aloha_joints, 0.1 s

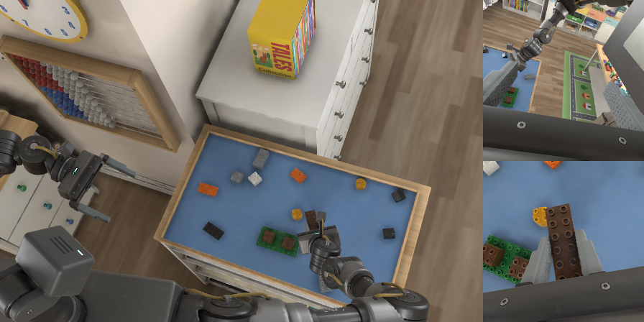R joints 27 62 -83 102 6 -26 -113, 458 -364 88, 61 22 -76, 35 -94 0, 31. L joints 51 40 -33 136 -59 23 -93, 347 56 527, -27 -92 -28, -96 25 11, 110. Torso joints 927. Camera -5 -452 1615, 38 20 -90, 16 -98 -15
[0.896, 0.700, -0.582, 2.367, -1.027, 0.403, -1.618, 1.00, 0.474, 1.090, -1.452, 1.777, 0.103, -0.449, -1.970, 0.28, 0.927]

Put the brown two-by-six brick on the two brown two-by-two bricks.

[0.896, 0.699, -0.582, 2.367, -1.028, 0.403, -1.618, 1.00, 0.506, 1.105, -1.472, 1.755, 0.039, -0.316, -2.055, 0.00, 0.927]
